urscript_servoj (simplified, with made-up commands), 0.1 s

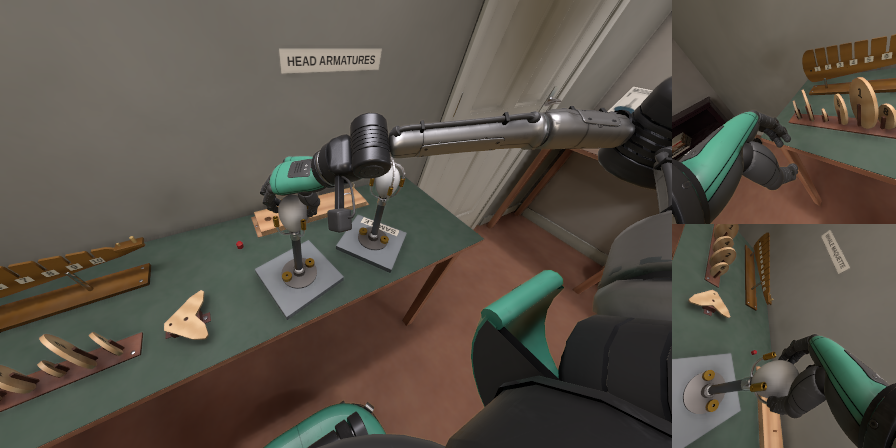R joints 130 67 -123 132 65 -38 16, 472 -131 251, 38 -8 -92, 54 83 15, 52, tips 15 11 124, 24 78 125, 6 77 125, -10 43 56, -22 41 51. L joints 95 138 -120 123 -162 17 -95, 280 577 102, 40 -3 -92, -67 -69 -27, 35, tips 15 -22 124, 24 -72 125, 6 -72 126, -10 -40 66, -22 -39 60. Torso joints 251. Base. Head -27 38. Camera 127 -39 548, 62 -36 -69, -45 -89 5
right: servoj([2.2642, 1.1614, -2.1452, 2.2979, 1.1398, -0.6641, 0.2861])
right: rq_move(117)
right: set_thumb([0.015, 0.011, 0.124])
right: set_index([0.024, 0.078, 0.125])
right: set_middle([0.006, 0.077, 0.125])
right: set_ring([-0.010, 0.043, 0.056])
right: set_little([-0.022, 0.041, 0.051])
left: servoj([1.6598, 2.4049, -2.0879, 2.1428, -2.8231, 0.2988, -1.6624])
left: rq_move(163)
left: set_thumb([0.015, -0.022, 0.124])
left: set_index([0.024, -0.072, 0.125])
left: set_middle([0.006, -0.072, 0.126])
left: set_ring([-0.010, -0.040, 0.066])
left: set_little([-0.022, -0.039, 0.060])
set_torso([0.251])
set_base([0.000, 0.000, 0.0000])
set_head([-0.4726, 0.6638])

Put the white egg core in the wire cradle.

right: servoj([2.2660, 1.1603, -2.1407, 2.3000, 1.1359, -0.6732, 0.2993])
right: rq_move(154)
right: set_thumb([0.014, 0.011, 0.124])
right: set_index([0.024, 0.077, 0.125])
right: set_middle([0.006, 0.076, 0.125])
right: set_ring([-0.011, 0.042, 0.056])
right: set_little([-0.021, 0.041, 0.051])
left: set_little([-0.021, -0.039, 0.059])
set_base([0.000, 0.000, -0.0001])
